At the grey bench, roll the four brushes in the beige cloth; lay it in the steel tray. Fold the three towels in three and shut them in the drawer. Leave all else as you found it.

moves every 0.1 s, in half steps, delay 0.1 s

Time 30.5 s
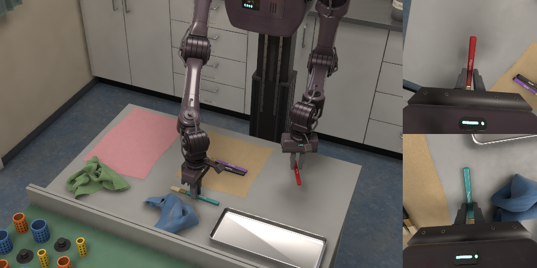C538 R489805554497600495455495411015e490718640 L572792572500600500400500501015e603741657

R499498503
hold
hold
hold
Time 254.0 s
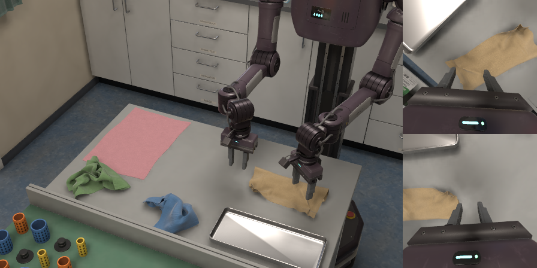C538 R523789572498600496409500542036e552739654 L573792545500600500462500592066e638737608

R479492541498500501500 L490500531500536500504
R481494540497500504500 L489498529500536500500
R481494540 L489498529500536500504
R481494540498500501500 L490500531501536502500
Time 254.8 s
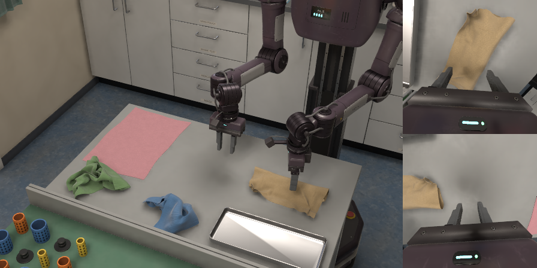C538 R514786589497600491409501542036e560741663 L567792558500600500517500599082e639738613

Re496504521
Re492504523
Re490502524
R503498501
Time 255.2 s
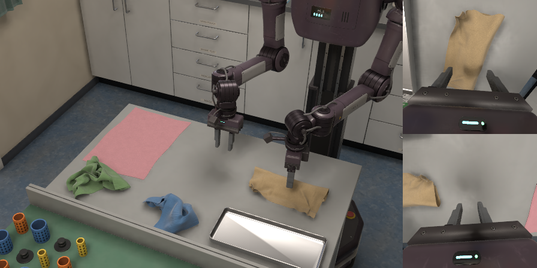C538 R513786591496600491409500542036e561741667 L567792560500600500526500597082e639738613

Re490502519
hold
Re490502519
hold
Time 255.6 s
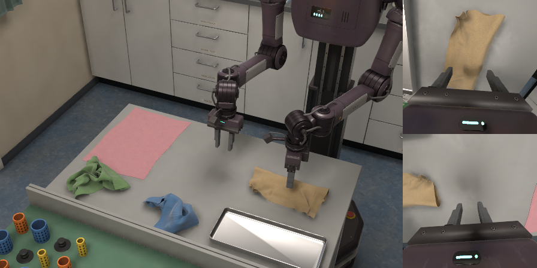C538 R513786591496600491409500542036e560741671 L567792560500600500525500597082e639738613

R500498509e493500516 L500500504500506500503
R496494518498500501500e500500516 L498502513500518500500
R493494524 L497508520500524500500
R492494527 L498520522500522500500
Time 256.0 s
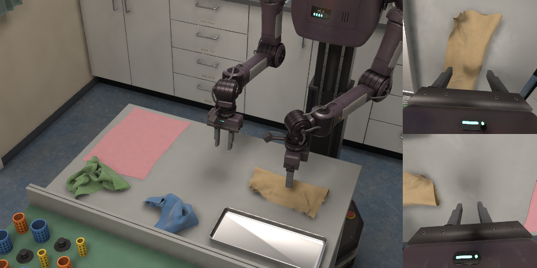C538 R512785593496600491409500542036e560742676 L566792561500600500531500595082e639738613

R496494521 L499522514500516500500
R499496510 L499512507
hold
hold
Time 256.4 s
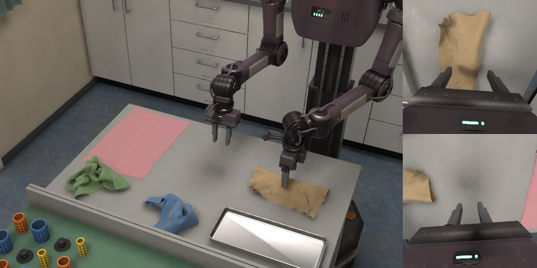C538 R511785597496599490409501542036e562741677 L565796564500600500542500591085e639738613

hold
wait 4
R503500501
hold
hold
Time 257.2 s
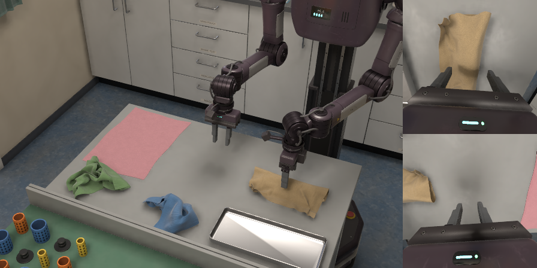C538 R511785597496599491409500542036e562741677 L565796564500600500542500591085e639738613

R503498501
hold
L503500501
R503498501 L502506499
L501512497
L503514496
L501514497
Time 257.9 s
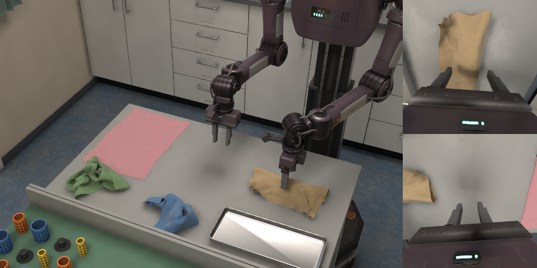C538 R511785597496599491409500542036e562741677 L565798564500600500542500591085e639738612

L502516499
L502516499
L503516501
L503514501
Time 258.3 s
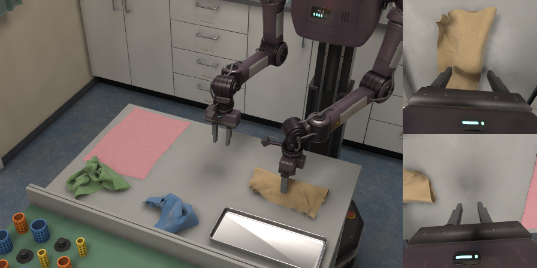C538 R511785597496599491409500542036e562741677 L565801563500600500542500591085e640738611

L501514502
L501514502
L503510501
hold
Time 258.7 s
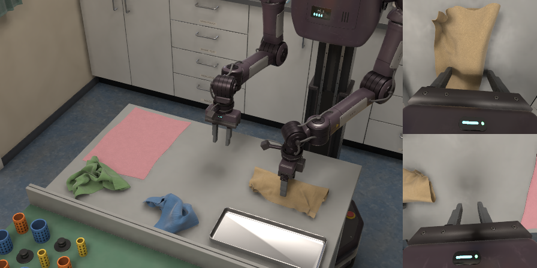C538 R511785597496599491409500542036e562741677 L565805563500600500542500591085e640737610

hold
hold
L502498503500500500496
L502498503500500500492
L502498503
